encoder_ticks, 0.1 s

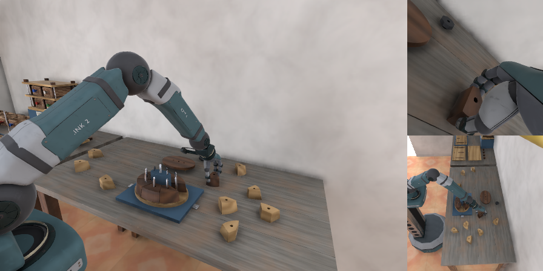R joints 17 48 90 4 -6, 691 -185 34, 0 -7 -100, 98 -22 1, 51, tips 15 13 124, 25 81 125, 6 76 125. Torso joints 596. Base. Camera -89 -432 514, 88 34 -34, 37 -93 3
2246,2592,3073,2096,1979,51,15,13,124,25,81,125,6,76,125,596,0,0,2048

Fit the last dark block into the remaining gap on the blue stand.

2239,2592,3077,2086,1878,37,16,19,124,24,76,125,6,75,125,596,0,0,2048
